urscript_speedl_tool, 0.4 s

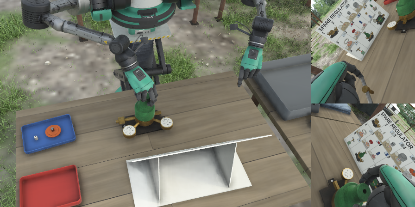R -9 821 720, -1 100 1, 74 1 -67, 46, tips 15 16 124, 24 77 125, 6 77 125, -10 41 65, -22 40 58. L 382 840 857, 0 100 1, 32 -1 95, 43, tips 15 -8 124, 15 -86 125, 6 -45 63, -10 -43 56, -22 -42 51. Base. Camera 982, 3 76 64, 100 -4 0

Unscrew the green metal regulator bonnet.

speedl(in_tool([0.000, 0.003, 0.001, 0.00, 0.03, 1.88]), a=5) # right
rq_move(133) # right
set_thumb([0.000, 0.000, 0.000]) # right
set_index([0.000, 0.000, 0.000]) # right
set_middle([0.000, 0.000, 0.000]) # right
set_ring([0.000, -0.002, 0.002]) # right
set_little([0.000, 0.000, 0.000]) # right
speedl(in_tool([0.000, 0.000, 0.000, 0.00, 0.00, 0.00]), a=5) # left
rq_move(182) # left
set_thumb([0.000, 0.000, 0.000]) # left
set_index([0.000, 0.000, 0.000]) # left
set_middle([0.000, 0.000, 0.000]) # left
set_ring([0.000, 0.000, 0.000]) # left
set_little([0.000, 0.000, 0.000]) # left
set_base([0.000, 0.000, 0.000])
